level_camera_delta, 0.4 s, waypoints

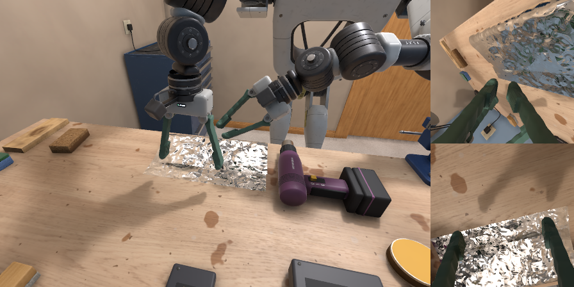R -61 306 395, -1 100 -3, -96 0 29, 124. L 23 283 484, -79 61 2, 45 60 -66, 16. Camera 391, -1 56 83, 100 1 0

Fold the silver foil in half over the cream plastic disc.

R516556499489490503500 L489543510522478503485
